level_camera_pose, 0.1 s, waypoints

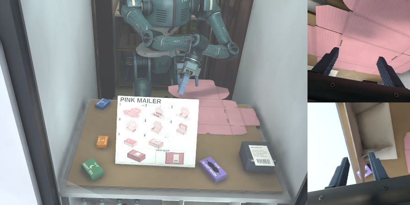R 139 686 1078, -31 82 -49, 2 52 85, 41. L 216 851 1397, 16 90 -40, 98 -9 18, 80. Base. Camera 1769, 2 57 82, 100 -4 0
R535671520469582451502552585041 L554713599516590460598491518080 B500500500

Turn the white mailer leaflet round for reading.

R531680514470582451502552585041 L554713599516590459598492519080 B501500500
